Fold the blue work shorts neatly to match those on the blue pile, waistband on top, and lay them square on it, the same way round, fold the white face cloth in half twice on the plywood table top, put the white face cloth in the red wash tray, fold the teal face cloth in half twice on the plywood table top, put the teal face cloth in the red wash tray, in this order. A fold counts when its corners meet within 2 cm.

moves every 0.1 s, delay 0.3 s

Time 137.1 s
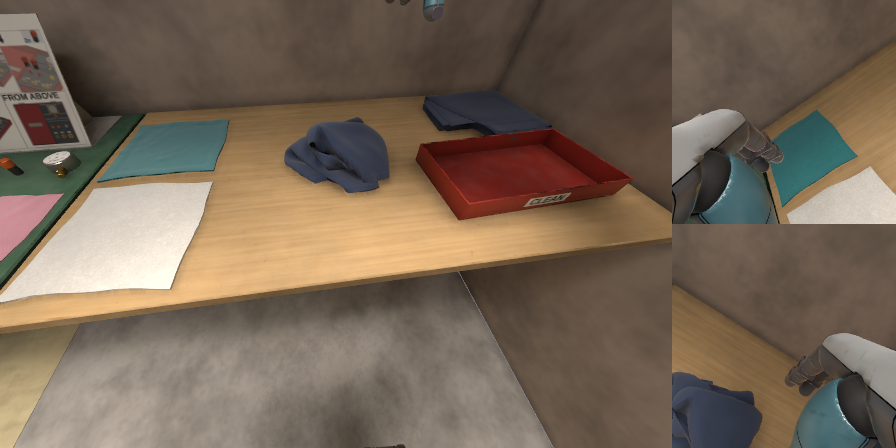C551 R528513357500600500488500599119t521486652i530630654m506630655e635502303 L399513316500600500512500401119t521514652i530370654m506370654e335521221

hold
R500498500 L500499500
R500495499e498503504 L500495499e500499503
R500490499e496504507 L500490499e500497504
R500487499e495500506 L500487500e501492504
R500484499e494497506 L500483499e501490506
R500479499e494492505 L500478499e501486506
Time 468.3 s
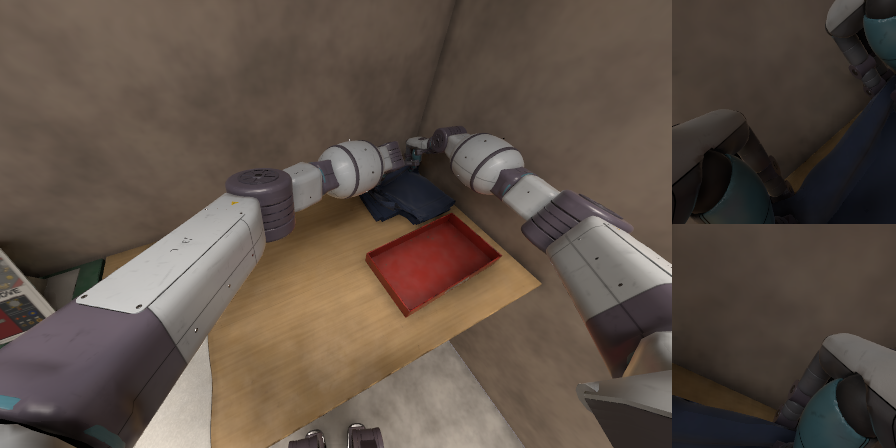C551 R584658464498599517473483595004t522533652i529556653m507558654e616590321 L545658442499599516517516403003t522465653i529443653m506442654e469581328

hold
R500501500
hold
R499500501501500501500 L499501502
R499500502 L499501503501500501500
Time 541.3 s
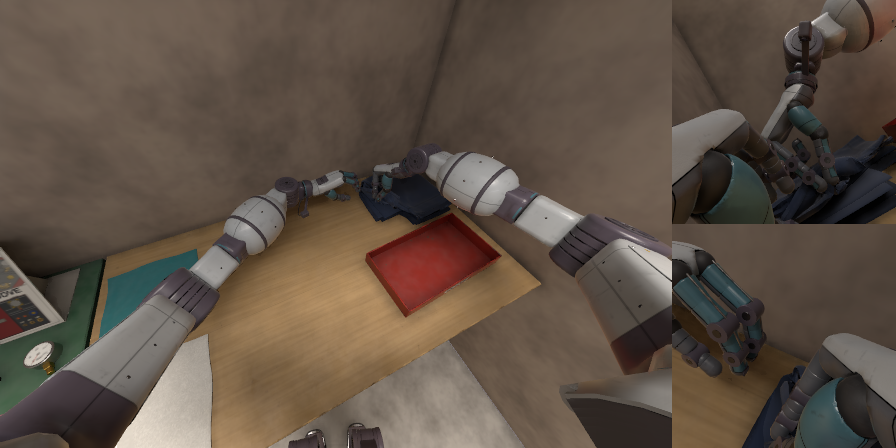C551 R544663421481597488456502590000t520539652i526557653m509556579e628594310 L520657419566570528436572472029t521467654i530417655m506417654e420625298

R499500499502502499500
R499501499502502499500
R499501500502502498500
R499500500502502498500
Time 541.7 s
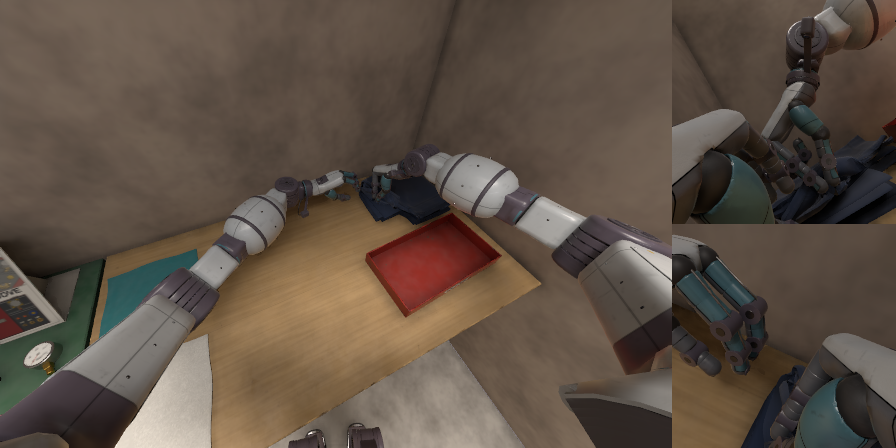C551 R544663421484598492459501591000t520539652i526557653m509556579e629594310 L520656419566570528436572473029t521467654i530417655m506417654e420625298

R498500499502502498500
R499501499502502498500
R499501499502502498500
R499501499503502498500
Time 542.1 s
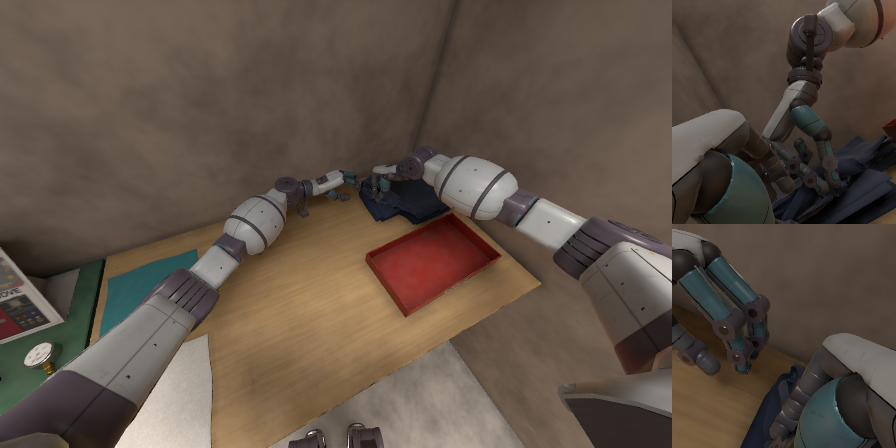C551 R543663421485599495462499592000t520539652i526557653m509556579e629595309 L520656419566570528436572472029t521467654i530417655m506417654e420625298

R499501499503502498500
R499502499502502498500
R499502499502502499500
R498502499502502499500
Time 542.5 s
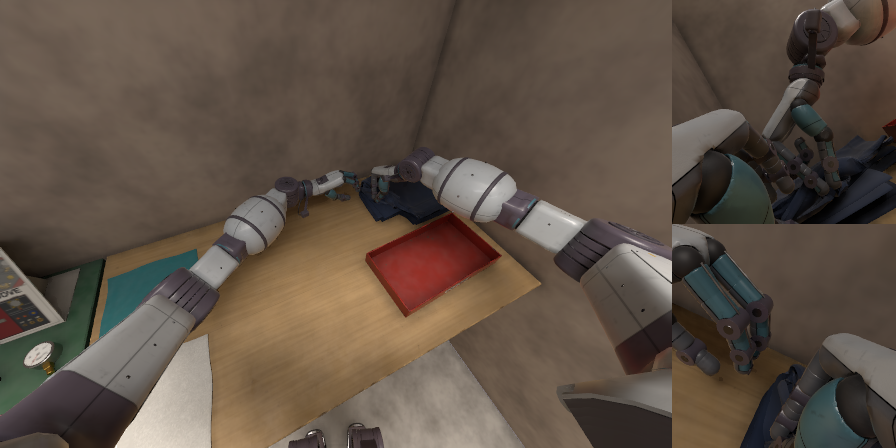C551 R543663421488599499464497593000t520539652i526557653m509556579e629595308 L520656419566570528436572473029t521467654i530417655m506417654e420625298

R499501500502502498500
R499500500
hold
R500501500
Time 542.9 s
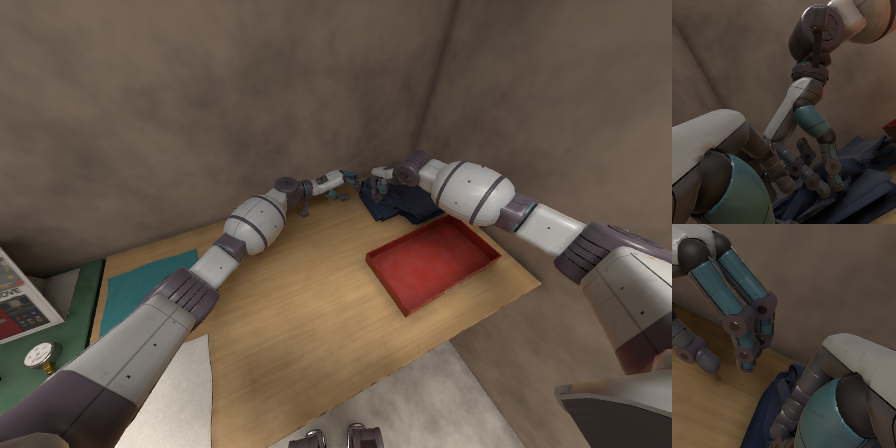C551 R543664420490600502467495594000t520539652i526557653m509556579e630596307 L520656419566570528436572472029t521467654i530417655m506417654e420625298

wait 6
R500501500
hold
hold
hold
hold
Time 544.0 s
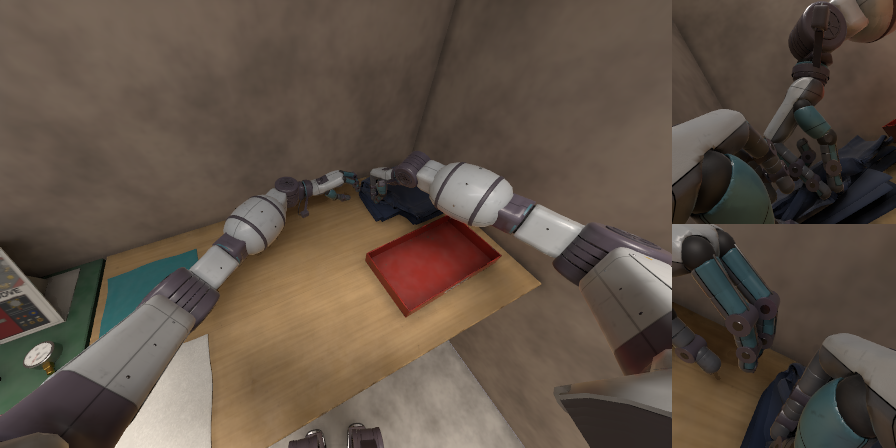C551 R543664420492600503468494595000t520539652i526557653m509556579e629597307 L520656419566570528436572473029t521467654i530417655m506417654e420625298

hold
Rt505528490i505477488
R500501498t503514496i501495497m500499505
R501501497t502495500i497520502m500499510
R501501497t502486501i496532502m499501510
R501500497t502483501i496533501m499500508
R501500496t500489501i498519500m500500503
R501500496i499505500m500500502
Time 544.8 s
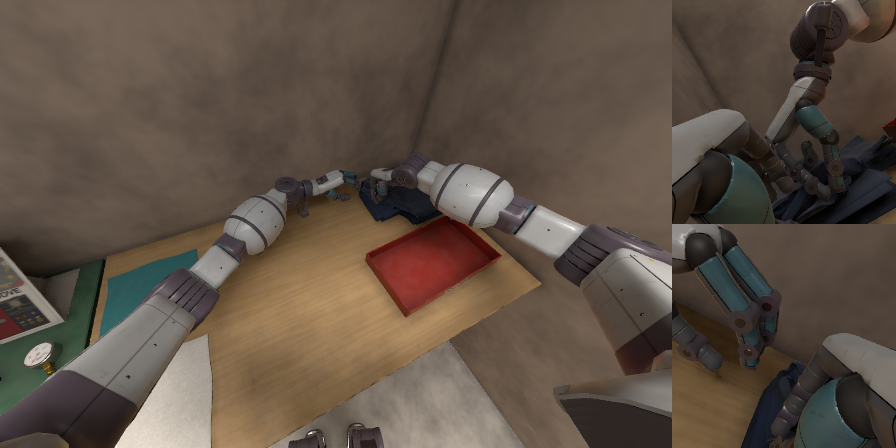C551 R543664420492600503468494595001t521539652i525566654m509555586e630597307 L520656419566570528436572472029t521467654i530417655m506417654e420625298

R501501497m500500502
R502501497t500501500
R502501497i500499500m500499501
R501501497
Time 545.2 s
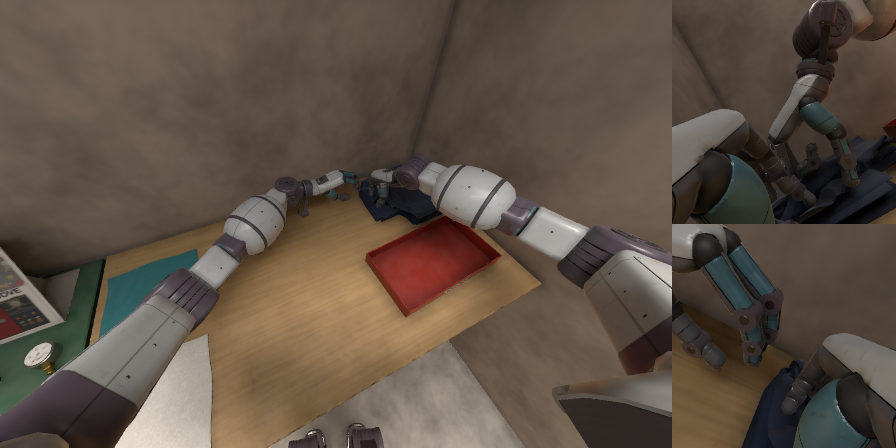C551 R543664418492600503468494595028t521525653i522592655m508555591e631597306 L520656419566570528436572473029t521467654i530417655m506417654e420625298

R501501496
R501501497
R500501499
R500501500
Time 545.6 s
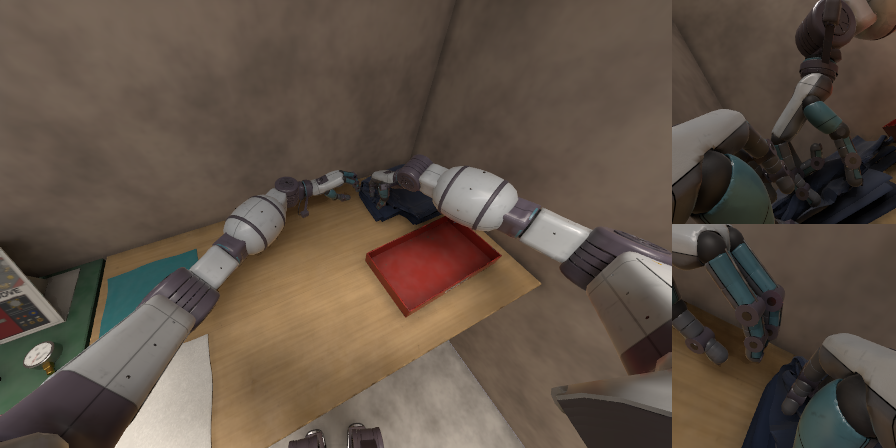C551 R544665417492600503468494595027t522526653i522591655m508554593e632597305 L520656419566570528436572473029t521467654i530417655m506417654e420625298

R500501500
hold
hold
R500495500
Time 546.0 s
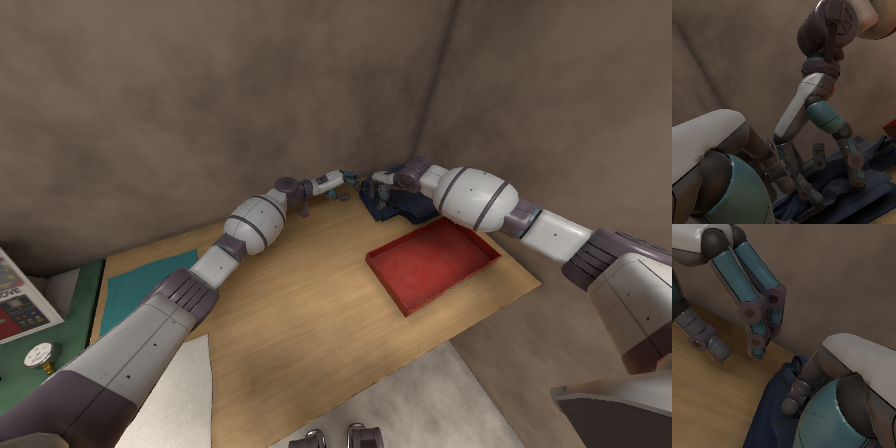C551 R544665416492600503468494595026t522526653i522591655m508554592e632597304 L520656419566570528436572472029t521467654i530417655m506417654e420625298

R501489501500501501500
R502483502
R503481502499501501500
R504481503498500502500
R507483505498500503500
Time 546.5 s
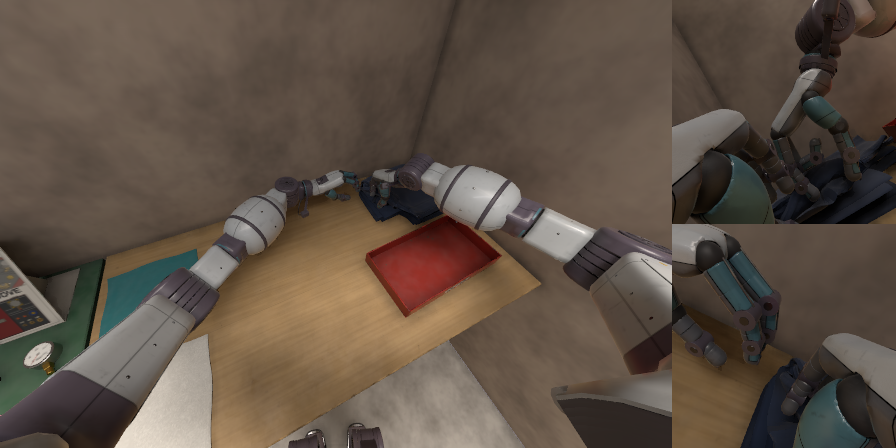C551 R544662416491600503469494595026t522526653i522591655m508554592e633597304 L520656419566570528436572473029t521467654i530417655m506417654e420625298

R511486509499500503500
R515488512499500503500
R519490514498500503500
R521491515498500503500
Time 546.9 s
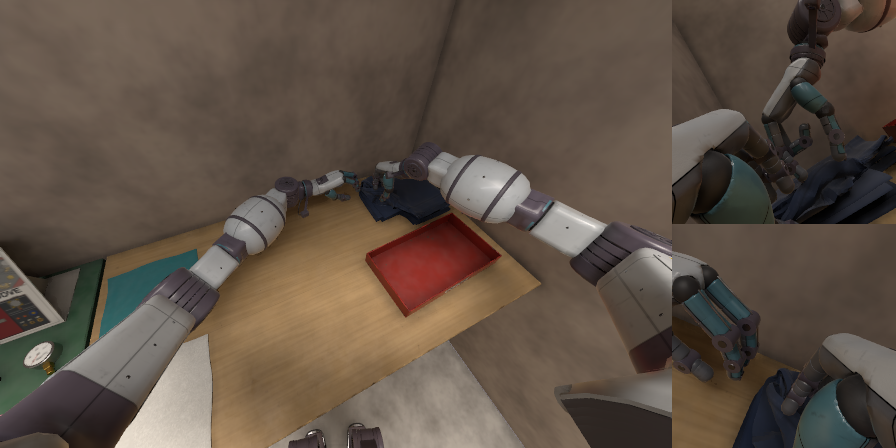C551 R546655418488599501469495595026t522526653i522591655m508554592e634593305 L520656419566570528436572473029t521467654i530417655m506417654e420625298

R523493517498500503500
R524494518499500503500e501492503
R523496517499500503500e501493504
R522498516499500504500e499496503
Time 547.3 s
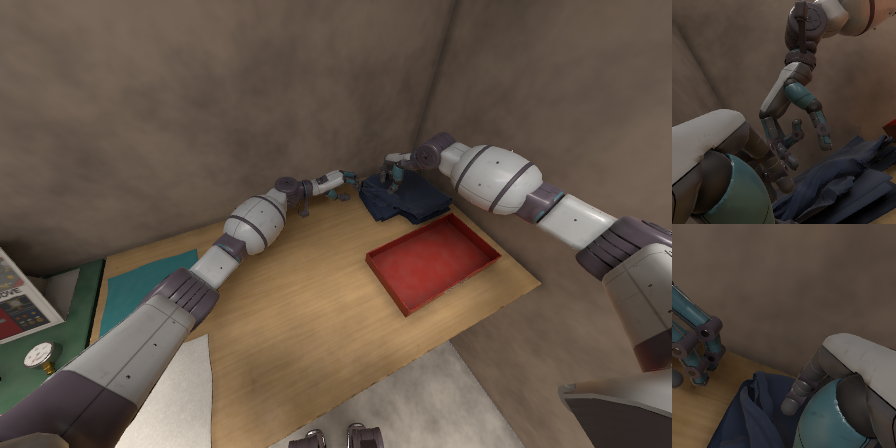C551 R554651424484599499469496595026t522526653i522591655m508554592e635591305 L520656419566570528436572472029t521467654i530417655m506417654e420625298

R520502515498500504500
R519503515499500504500
R518510513499500504500
R518514513499500504500
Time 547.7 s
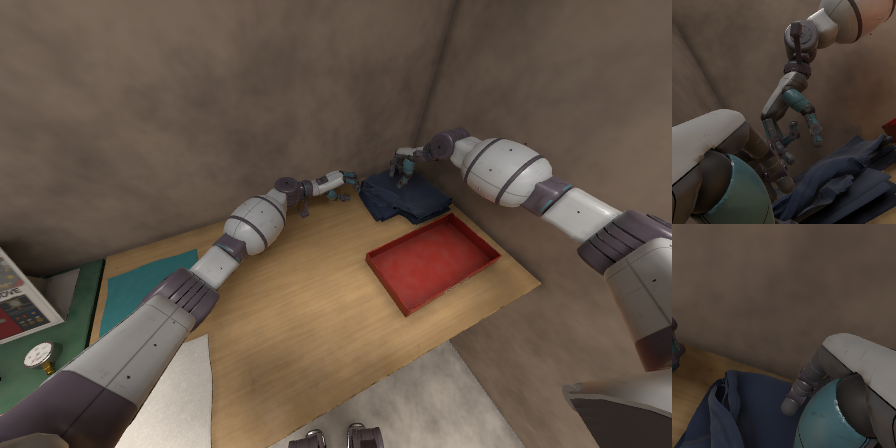C551 R564650431479598497469497595026t522526653i522591655m508554592e635588307 L520657419566570528436572472029t521467654i530417655m506417654e420625298

R517513513499500503500
R514514511499500503500
R511513508
R507510506500501501500
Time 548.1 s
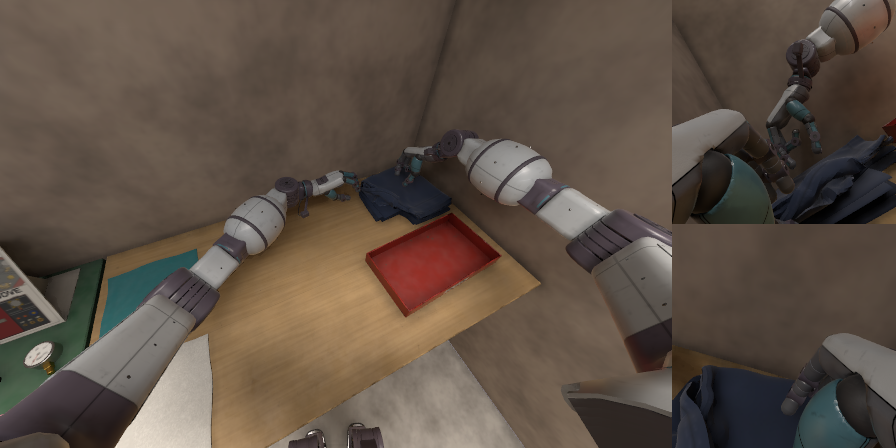C551 R571653437473596495469497595026t522526653i522591655m508554592e632590309 L520656419566570528436572472029t521467654i530417655m506417654e420625298

R504505503
hold
R501500500
R500501500500500500500
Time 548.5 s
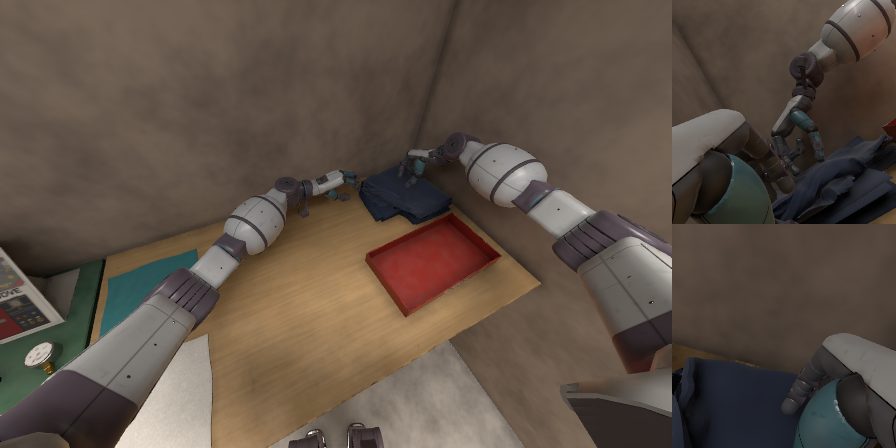C551 R575658440470595493470497595026t522526653i522591655m508554592e629592311 L520656419566570528436572472029t521467654i530417655m506417654e420625298

R500501500
hold
R500502500
R500504500
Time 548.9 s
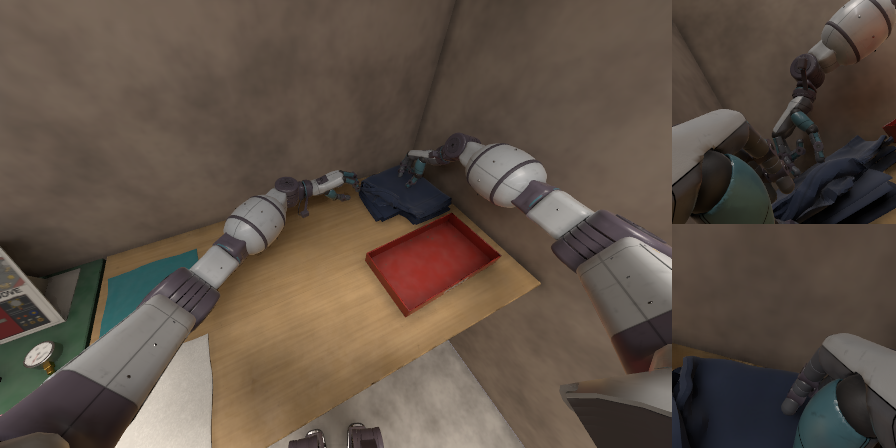C551 R576659440470595494470497595026t522526653i522591655m508554592e628593311 L520656419566570528436572473029t521467654i530417655m506417654e420625298

R500506500
R500506500
R499506500
R499505501500499501500
R499505501
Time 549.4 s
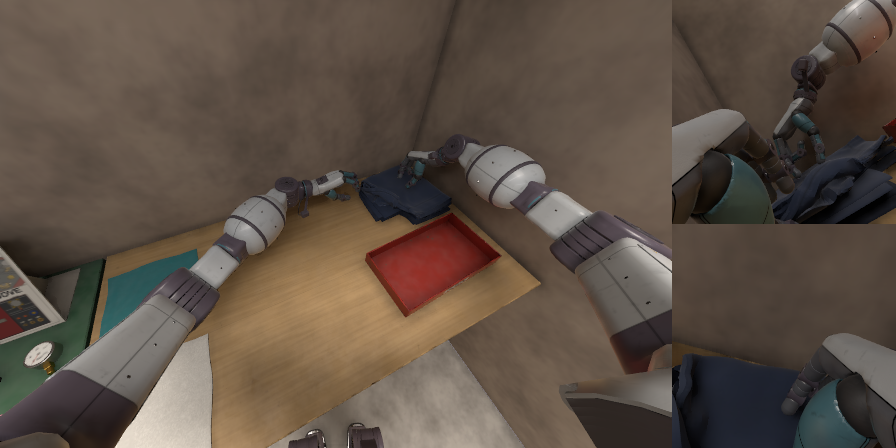C551 R576660440470595494470497595026t522526653i522591655m508554592e628593311 L520656419566570528436572472029t521467654i530417655m506417654e420625298

R500506500
R500506500
R500505500
R500505500
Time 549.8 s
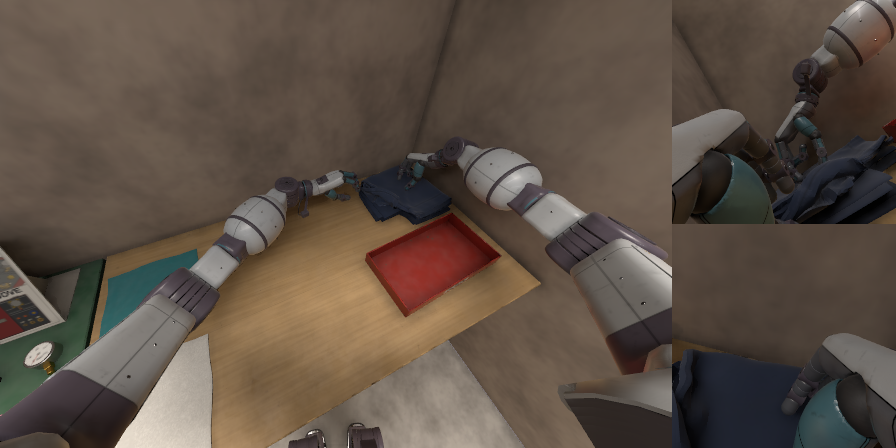C551 R575663440469595493469497595026t522526653i522591655m508554592e626595311 L520656419566570528436572473029t521467654i530417655m506417654e420625298

R500507500
R500508501
R500500500t499500500
hold
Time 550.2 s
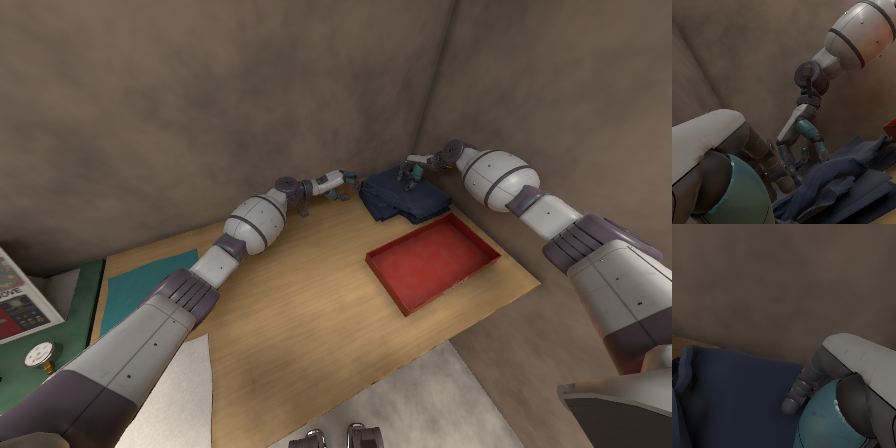C551 R575665440469595493469497595026t522526653i522591655m508554592e626596311 L520656419566570528436572473029t521467654i530417655m506417654e420625298

hold
R500501500
Rt499500500
Ri500499500
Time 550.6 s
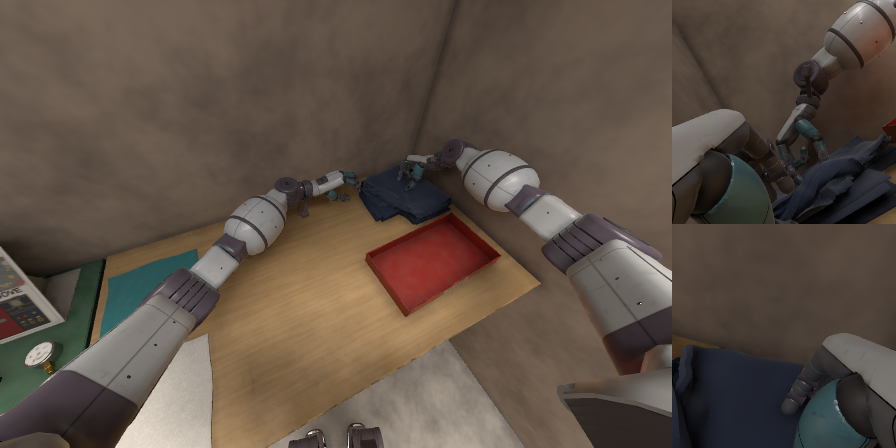C551 R576664440469595493469497595026t522526653i522591655m508554592e626596312 L520657419566570528436572472029t521467654i530417655m506417654e420625298

hold
R500502500t499500500
R500503500
Ri499500500
hold
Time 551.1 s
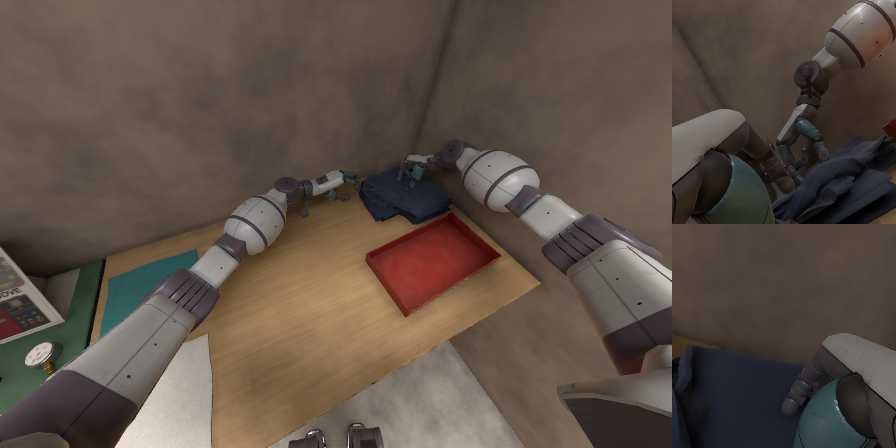C551 R575664440469595493469497595026t522526653i522590655m508554592e626596311 L520656419566570528436572473029t521467654i530417655m506417654e420625298

R500503500
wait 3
Rt498500500
hold
hold
L502499500499499501500t500502500i500497500m500498501
L504498500499499502500t500503500m500497501
R501503500 L505496501498499504500m500497500
Ri500499499 L507496500497498505500
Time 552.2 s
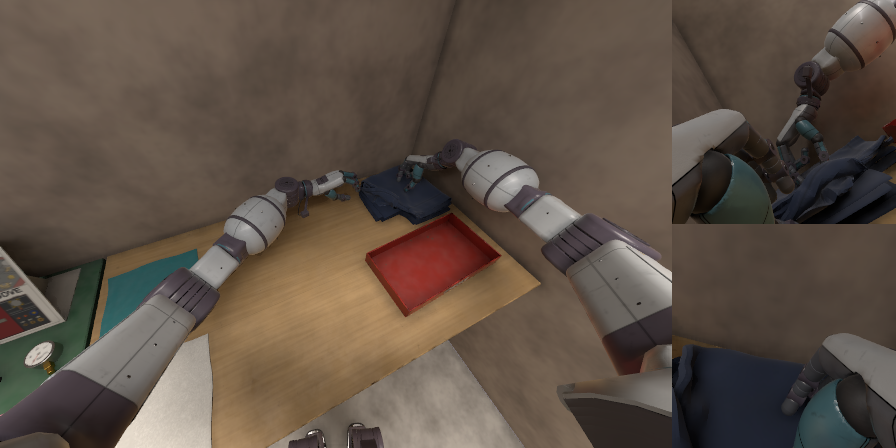C551 R575665440469595493469497595026t521526653i522590655m508554592e625596312 L520656419566570528436572472030t521467654i530417655m506417654e420625298

L509495500497497506500
R500504500 L510496500497497507500
L510495500496497507500
Rt500503499i500499500 L510496499496497507500
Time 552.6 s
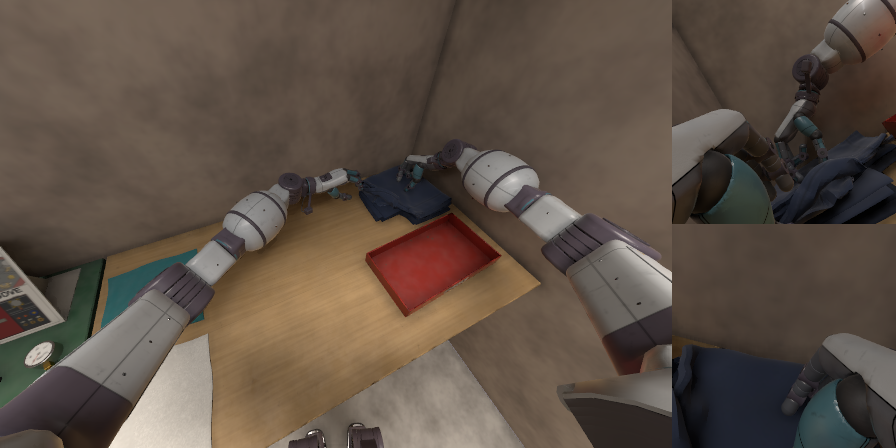C551 R576665440469595493469497595026t521526653i522590654m508554592e626596312 L522655419561574528433567468035t521470653i530414655m506414654e418622300

Rt500507499i500495500m500500497 L510497499496497506500
Rt501511498i501492499m500499496 L510497500497497506500
Rt500511499i501492499m500500496 L510497500497497507500e492470518
Rt500506499i501495499m500500496 L510497499496497507500
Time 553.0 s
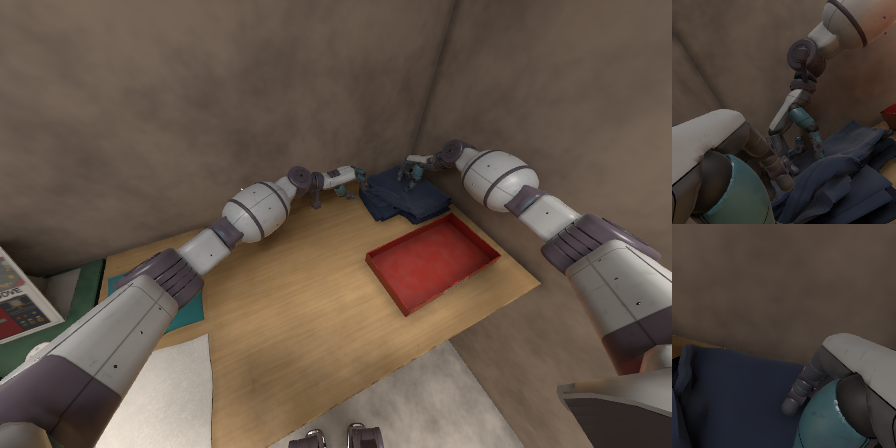C551 R575665440469595493469497595025t522526653i522590654m508554592e625596312 L526654418552582526428558462035t521470653i530414655m506414654e414615304

Rt499502500i500499500m500500496 L510497499496497507500
R500503500i500501501m500500496 L510499498496497507500
R500503500t499499501i499502501 L510498499497497507500
Rt499499501m500501499 L510499500496497506500e505470517
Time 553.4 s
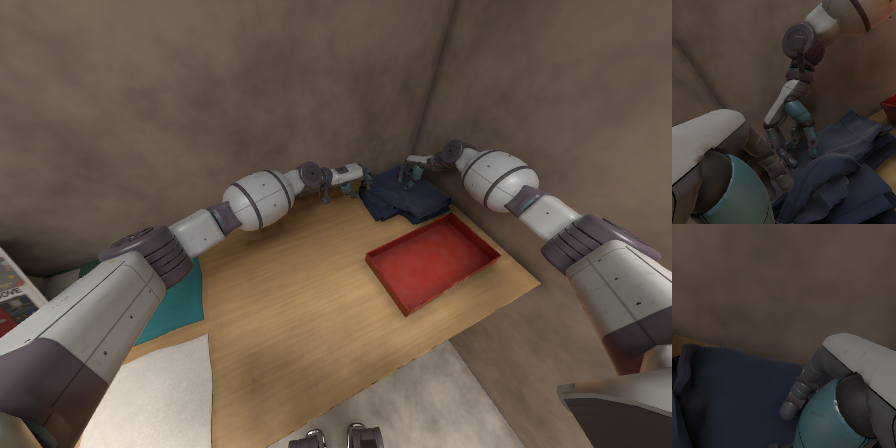C551 R575665440469595493469497595013t523535652i523582653m509554587e625596312 L529653418542587524425549455035t521470653i530414655m506414654e411603311

Rm500501502 L511500499496497506500e508473516
Rm500500503 L510500499496497507500e510477513
R500504500m500500504 L510500499495497507500e512482511
Rm500500503 L510501499495497506500e513486510
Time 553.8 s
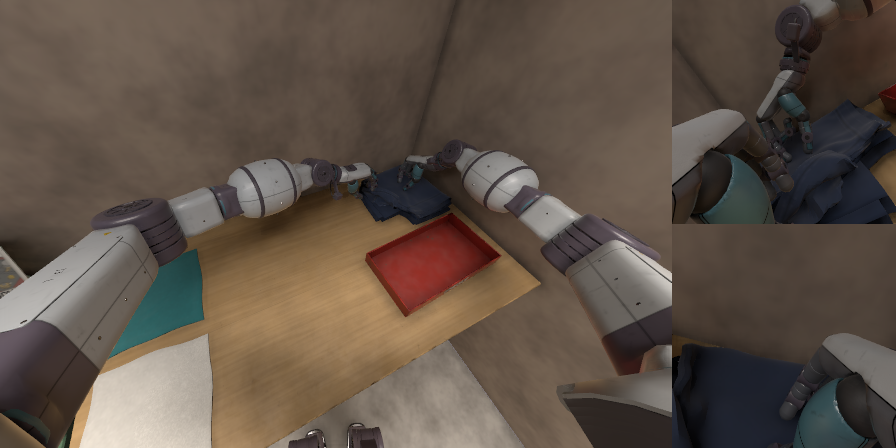C551 R576665440469595493469497595014t522535653i523584654m509554584e625596312 L533653417533592521423539449035t521470653i530414655m506414654e412591318

Rm500500503 L510503499495497506500
L509503500495497506500
Rm500500502 L510504499495497506500
Rt499498500 L510505499496496506500
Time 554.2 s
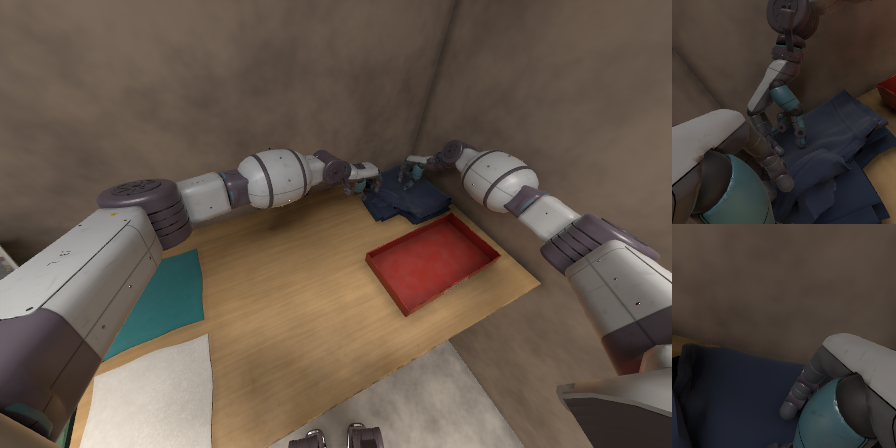C551 R576665441469595493469497595014t523535653i523584654m509554588e625596312 L537654416523596516422528444035t521470653i530414655m506414654e416583323

Rm500500502 L510505499496497507500
L510506499495497507500
R500503500 L509506499496497506500
L508505499497497505500
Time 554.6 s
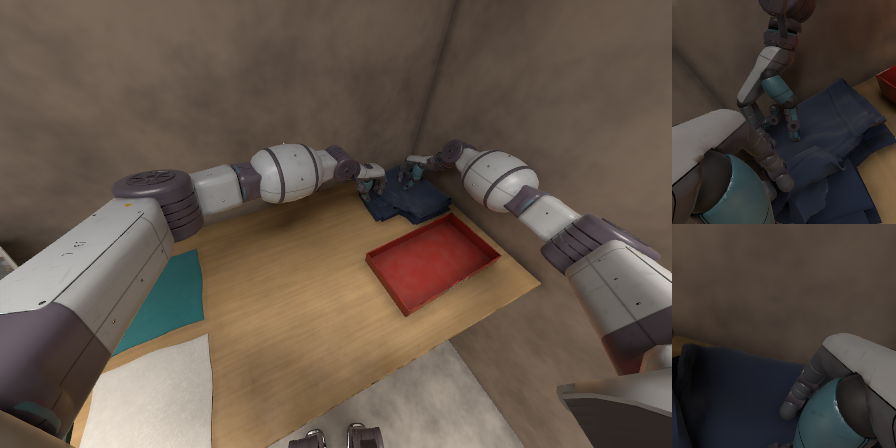C551 R576665441469595493469497595014t522534653i523584654m509554590e625596312 L540655415514598511423518438035t521470653i530414655m506414654e423580326

R500504500 L506504499497498504500
L504504500
L503502500499499501500
hold
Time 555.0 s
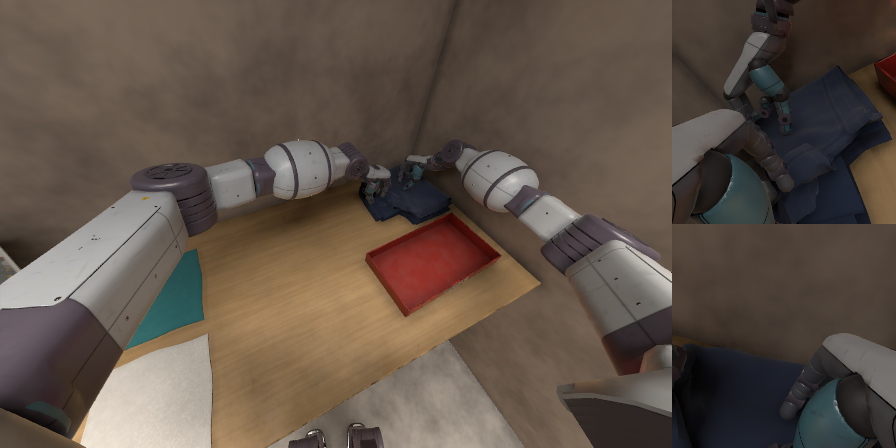C551 R575665440469595493469497595015t522534653i523584654m509554591e625596312 L543658414506600505425508434035t521470653i530414655m506414654e430578329

hold
L500501501
Ri500501501
L500503501
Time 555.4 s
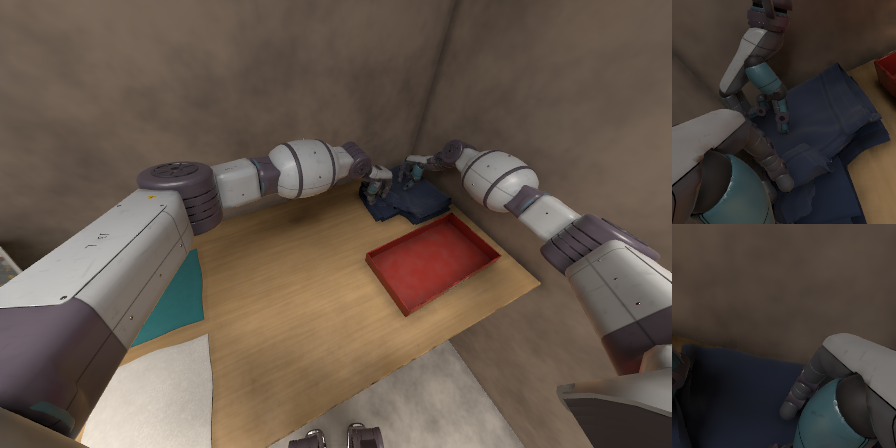C551 R576665441469595493469497595015t523534653i523584654m509554591e625596312 L544658414504600504426505433035t521470653i530414655m506414654e433578329

L500505500
Rt499499501 L500507500
L501506501
L501507501
Rt499500500i500499500 L500507501500501501500
L500507500
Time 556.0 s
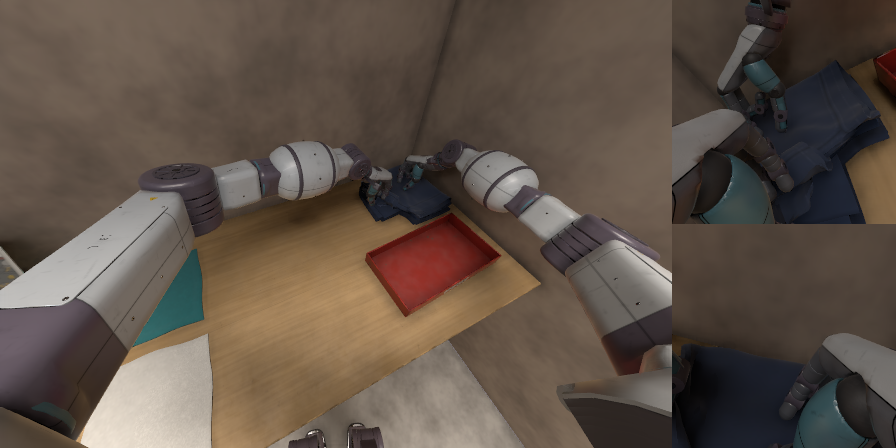C551 R576665441469595493469497595015t523534653i523584655m509554591e625596312 L544660414504600504426505433035t521470653i530414655m506414654e433579329

L501506500
R500504500t499500500 L501507500i499499500
L500507501
L500506501
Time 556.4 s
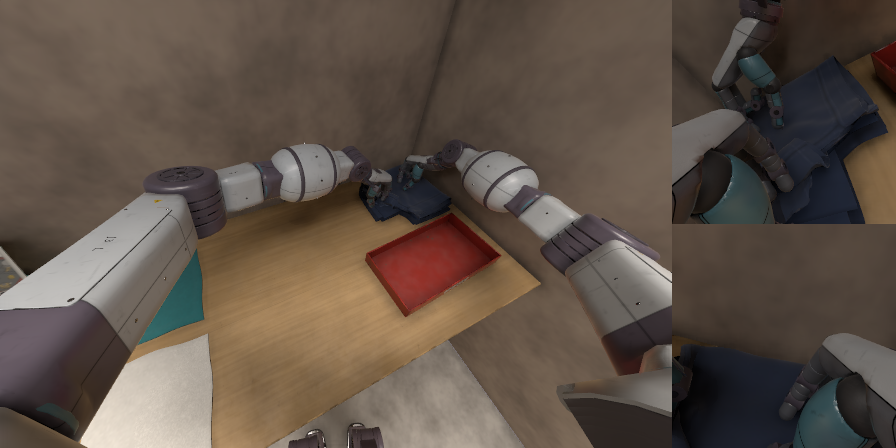C551 R576665441469595493469497595014t523534653i523583655m509554591e625596312 L544662414503600504425505434035t521470653i530414655m506414654e434580329

L500501501
hold
Lm501499501
hold
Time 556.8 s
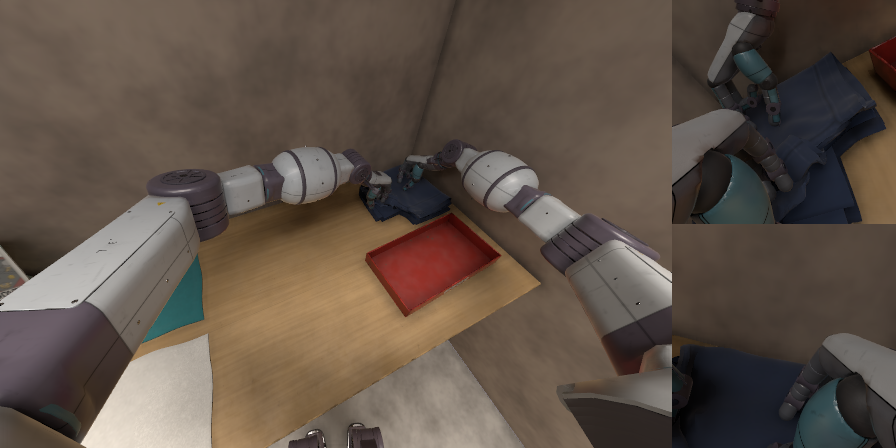C551 R576665441469595493469497595014t523535653i523583655m509554591e625596312 L545664414504600504425505434035t521470653i529414655m506414654e435581329

Li501499500
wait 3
L501502501
L501503501
Lm499499501
Lm499499501
Lm499499500
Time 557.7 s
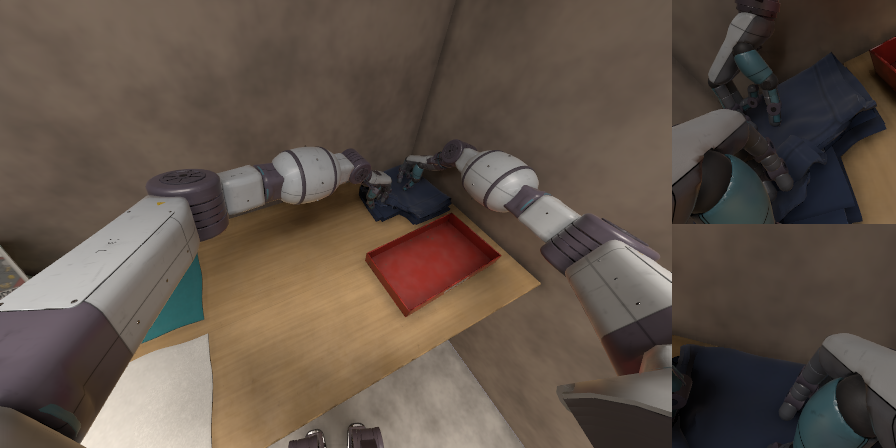C551 R576665441469595493469497595014t523535653i523583655m509554591e625596312 L544664414503600504425505434036t521470653i530414655m506414655e435581329

L500503501i499499500
Lm500498500
L500503501499500500500
hold
R500504500
L500503501
Lm500498501
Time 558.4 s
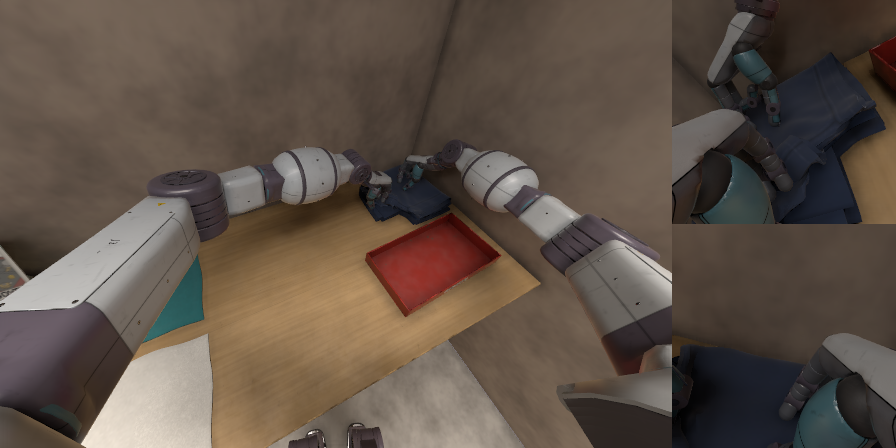C551 R576665441469595493469497595014t523535653i523583655m509554591e625596312 L545664414504600504425505434035t521470653i529414654m506414654e435582329

Li501500500
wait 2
Li500499500
Lt500496499i500502500m500502500
Lt500494500i500504500m500504500
Lm500504500
Lt500496500i500504500m500504500
Lt500496500i500504500m500504500
Lt500496500i500504500m500504500
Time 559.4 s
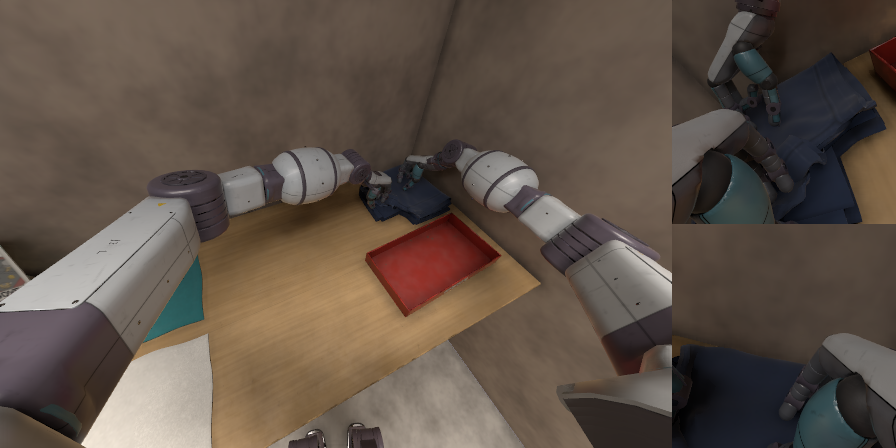C551 R576665441469595493469497595014t523535653i523583655m509554591e625596312 L545665414504600504425505434029t521466653i530417654m506417654e435582328

Lt500496500i500504500m500504500
Lt500496500i500504500m500504500
Lt500498500i500504500m500505500
Lt500501500i500504500m500504500
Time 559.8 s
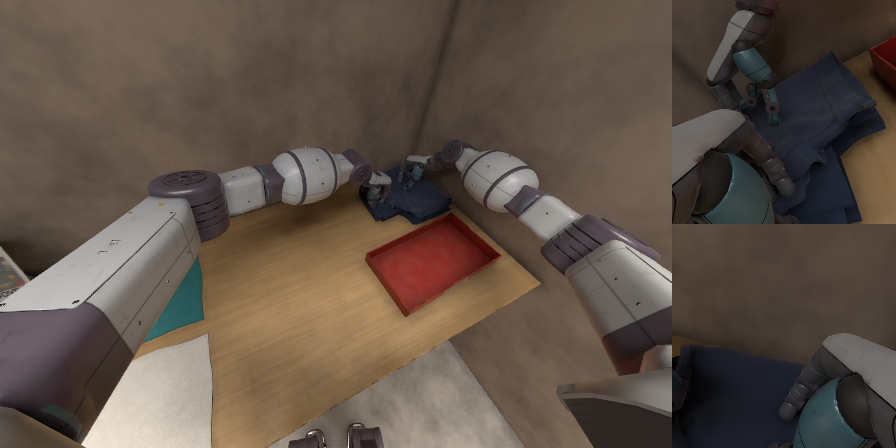C551 R576665441469595493469497595014t523535653i523583655m509554591e625596312 L545665414504600504425505434020t521461653i530421654m506421654e435582328

Li500505500m500505500
Li500505500m500505500
Li500505500m500505500
Li500505500m500505500
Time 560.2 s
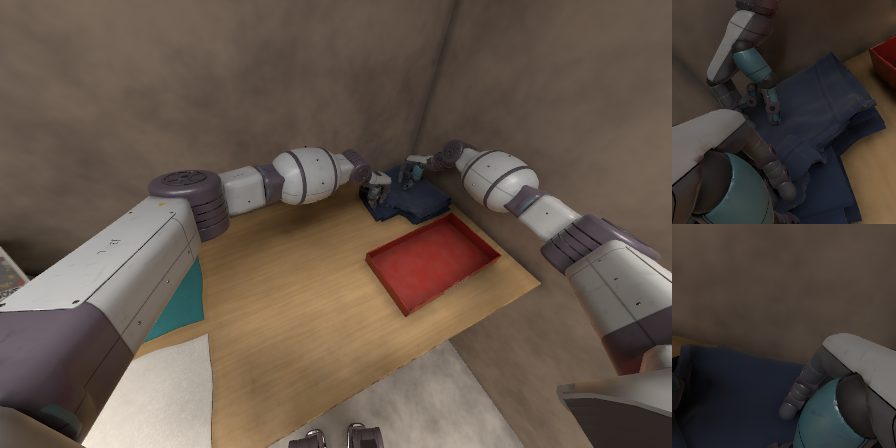C551 R576665441469595493469497595014t523535653i523583655m509554591e625596312 L544665414504600503425505434014t521460654i530426655m506426654e435582328

Li500505500m500506500
Li500506500m500506500
Li500506499m500507499
Li500506499m500507499
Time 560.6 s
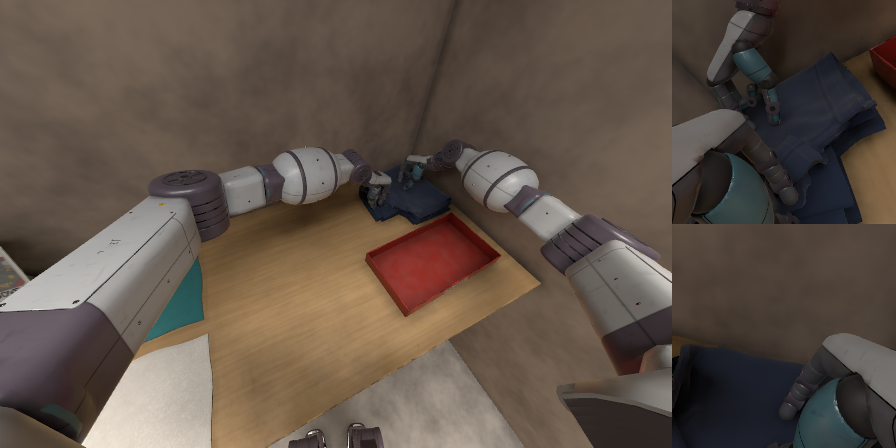C551 R576665441469595493469497595014t523535653i523583655m509554591e625596312 L545665414504600504425505434010t521461653i530431655m506430655e435582328

L500503500t500495499i500503499m500502499
hold
L499504500t500495499i500501499m501502498
Lm501502499
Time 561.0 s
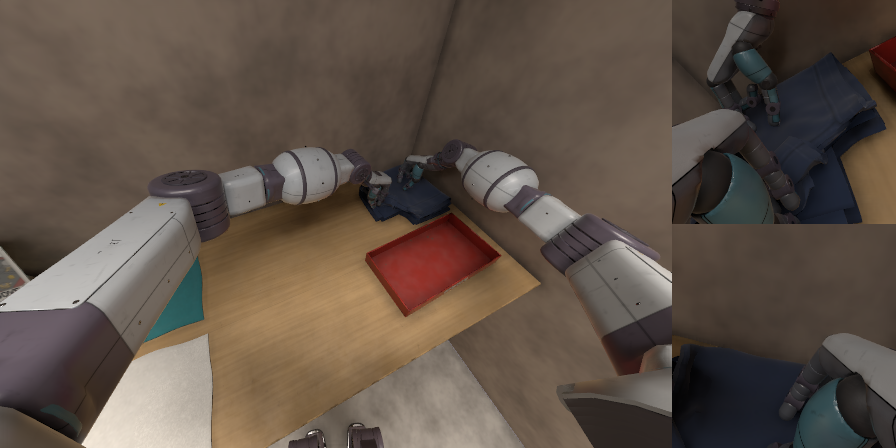C551 R575665441469595493469497595014t523535653i523583655m509554591e625596312 L545665414504600504425505434004t521461653i530437655m505436656e435582328

hold
hold
hold
hold
L500504500
hold
hold
hold
L499503500
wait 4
L500504500
hold
hold
hold
R500504500 L499503499
hold
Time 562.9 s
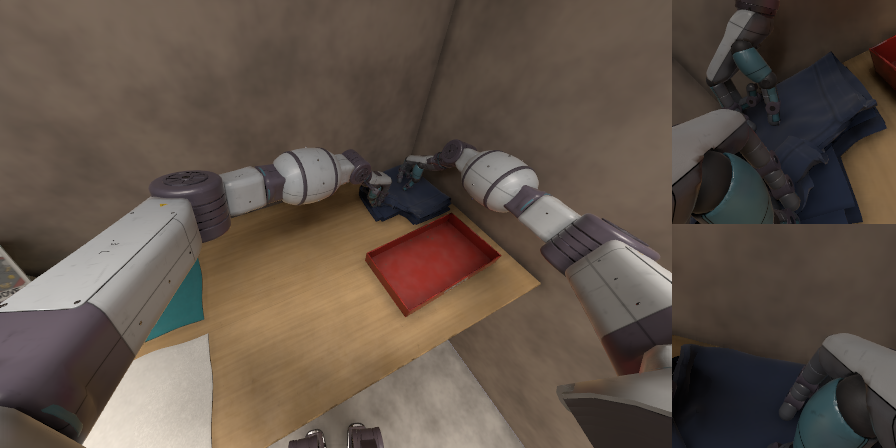C551 R576665441469595493469497595014t523535653i523583655m509554591e625596312 L545665415504600504425505434000t522456653i530438654m506435654e436582328

L500504500
L500504500
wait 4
L500503498
L500503497
L500503497
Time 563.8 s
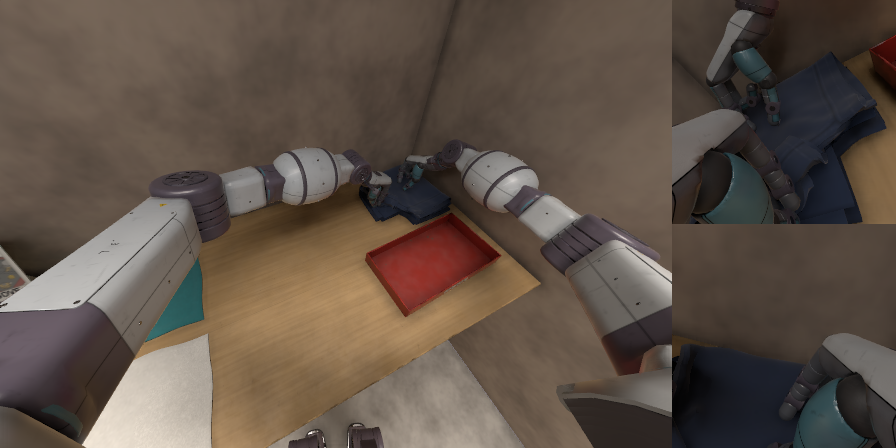C551 R575665441469595493469497595014t523535653i523583655m509554591e625596312 L545665415504600504425505434000t522456653i530438654m506435654e436582328

L500503497
L500504497
L500504496
L500501501500500500500
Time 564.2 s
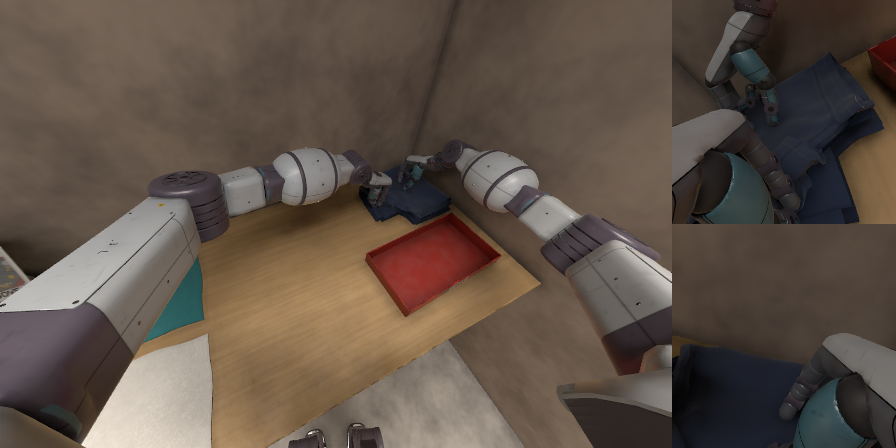C551 R575665441469595493469497595014t523535653i523583655m509554591e625596312 L545665414504600504425505434000t521456653i530438654m506435655e435582328

hold
L500501501
hold
hold
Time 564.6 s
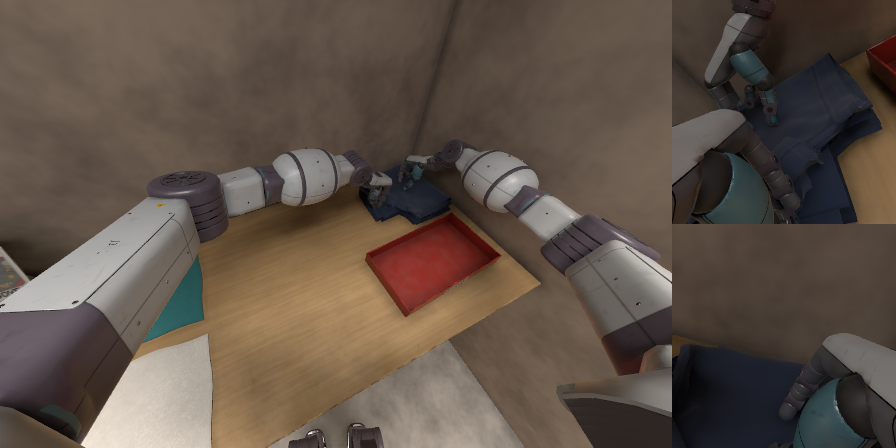C551 R575665441469595493469497595014t523535653i523583655m509554591e625596312 L545665413504600504425506434000t521456652i530438654m506435655e435582328

L499498499
L499494497499501500500t500503500i500495501m499497500
L500490496499503500500t500510501i500483502m499486500
L500487496500503500500t500515501i500479501m500483500
L500485496500504500500t500513501i500479500m500481500
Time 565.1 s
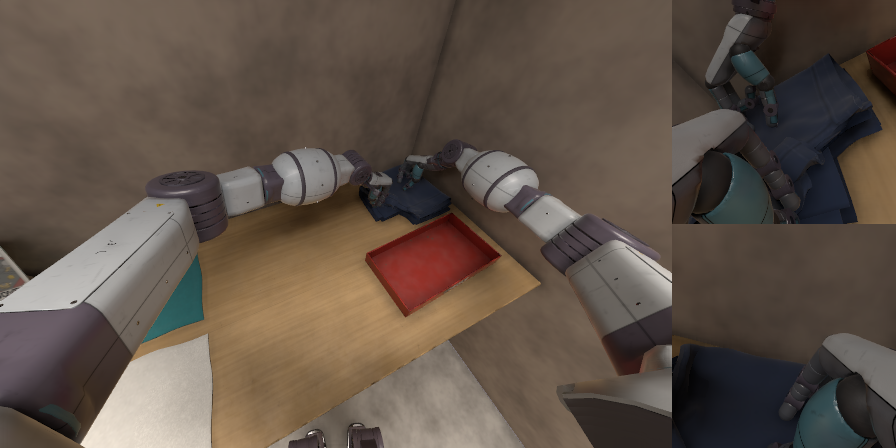C551 R575665440469595493469497595014t523535653i523583655m509554591e625596312 L545664413504600504425505434000t521456652i530438654m506436654e434582328

L502484497499504499500t500508500
L503486500499505499500m500493500
L505487502499506500500
L508487505500506500500e510492504
